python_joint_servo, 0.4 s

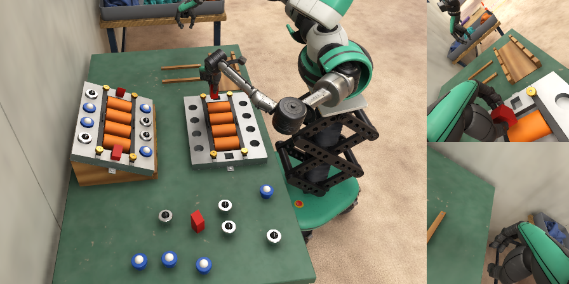R joints 113 76 -91 94 72 -69 36, 583 -441 140, 0 0 -100, 96 -27 0, 27, tips 14 25 124, 24 68 126, 6 67 126, -10 40 65, -21 39 59. L joints 97 40 -75 97 106 -70 -32, 506 34 116, 1 0 -100, -7 100 0, 25, tips 15 -25 124, 23 -65 126, 6 -65 126, -10 -43 56, -22 -42 51. Torso joints 188. Base. Camera 657 1311 1061, -8 -71 -70, -99 12 0
right.servo_j([1.967, 1.333, -1.583, 1.641, 1.263, -1.211, 0.625])
right.gripper.move(0.027)
right.move_thumb(0.014, 0.025, 0.124)
right.move_index(0.024, 0.068, 0.126)
right.move_middle(0.006, 0.067, 0.126)
right.move_ring(-0.010, 0.040, 0.065)
right.move_little(-0.021, 0.039, 0.059)
left.servo_j([1.688, 0.703, -1.317, 1.690, 1.854, -1.215, -0.553])
left.gripper.move(0.025)
left.move_thumb(0.015, -0.025, 0.124)
left.move_index(0.023, -0.065, 0.126)
left.move_middle(0.006, -0.065, 0.126)
left.move_ring(-0.010, -0.043, 0.056)
left.move_little(-0.022, -0.042, 0.051)
torso.move(0.188)
base.move(0.000, 0.000, 0.000)

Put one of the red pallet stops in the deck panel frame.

right.servo_j([1.968, 1.334, -1.582, 1.643, 1.264, -1.212, 0.625])
right.move_ring(-0.010, 0.040, 0.066)
left.servo_j([1.658, 0.614, -1.356, 1.699, 1.807, -1.161, -0.535])
left.gripper.move(0.011)
left.move_thumb(0.016, -0.040, 0.120)
left.move_index(0.022, -0.056, 0.123)
left.move_middle(0.005, -0.058, 0.123)
left.move_ring(-0.011, -0.042, 0.056)
left.move_little(-0.021, -0.042, 0.051)
